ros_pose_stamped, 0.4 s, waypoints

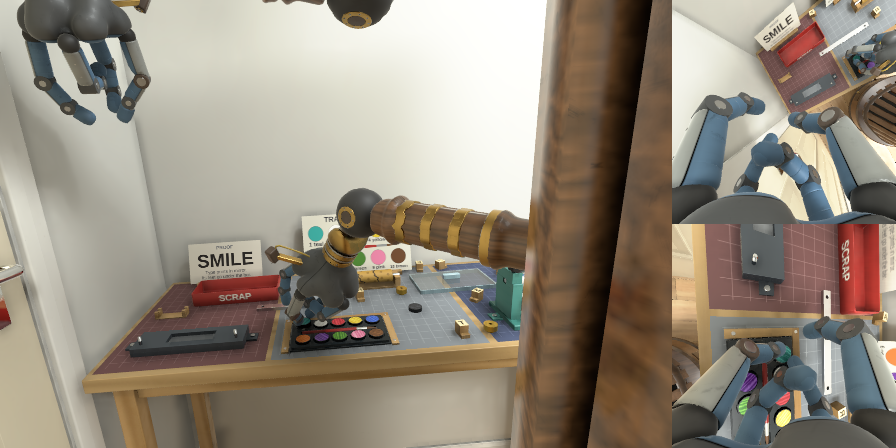R 545 152 33, 45 32 -83, 58 -81 0, 12, tips 0 -10 177, 50 0 179, 0 21 177, 26 0 113. L 541 434 448, 39 0 -92, 0 -100 0, 30, tips 0 22 179, 50 0 179, 0 -27 179, 26 0 114. Camera -128 247 402, 94 -25 -25, -27 -96 -6
right_pose: {position: {x: 0.5454, y: 0.1521, z: 0.0331}, orientation: {x: -0.911, y: -0.294, z: -0.276, w: 0.089}}
right_gripper: {position: 0.0118}
right_thumb: {thumb_x: 0.0000, thumb_y: -0.0100, thumb_z: 0.1775}
right_index: {index_x: 0.0496, index_y: 0.0000, index_z: 0.1786}
right_middle: {middle_x: -0.0002, middle_y: 0.0214, middle_z: 0.1768}
right_ring: {ring_x: 0.0259, ring_y: 0.0000, ring_z: 0.1135}
left_pose: {position: {x: 0.5414, y: 0.4340, z: 0.4480}, orientation: {x: 0.980, y: -0.002, z: 0.197, w: 0.001}}
left_gripper: {position: 0.0296}
left_thumb: {thumb_x: 0.0000, thumb_y: 0.0221, thumb_z: 0.1787}
left_index: {index_x: 0.0495, index_y: 0.0000, index_z: 0.1794}
left_middle: {middle_x: -0.0001, middle_y: -0.0271, middle_z: 0.1787}
left_ring: {ring_x: 0.0260, ring_y: 0.0000, ring_z: 0.1136}

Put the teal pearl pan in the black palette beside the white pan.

right_pose: {position: {x: 0.5454, y: 0.1513, z: 0.0281}, orientation: {x: -0.911, y: -0.294, z: -0.276, w: 0.089}}
right_gripper: {position: 0.0000}
right_thumb: {thumb_x: 0.0000, thumb_y: -0.0048, thumb_z: 0.1746}
right_index: {index_x: 0.0497, index_y: 0.0000, index_z: 0.1790}
right_middle: {middle_x: -0.0003, middle_y: 0.0146, middle_z: 0.1740}
right_ring: {ring_x: 0.0259, ring_y: 0.0000, ring_z: 0.1137}
left_pose: {position: {x: 0.5415, y: 0.4339, z: 0.4480}, orientation: {x: 0.980, y: -0.002, z: 0.197, w: 0.001}}
left_gripper: {position: 0.0291}
left_thumb: {thumb_x: 0.0000, thumb_y: 0.0218, thumb_z: 0.1793}
left_index: {index_x: 0.0494, index_y: 0.0000, index_z: 0.1794}
left_middle: {middle_x: -0.0001, middle_y: -0.0270, middle_z: 0.1787}
left_ring: {ring_x: 0.0258, ring_y: 0.0000, ring_z: 0.1138}
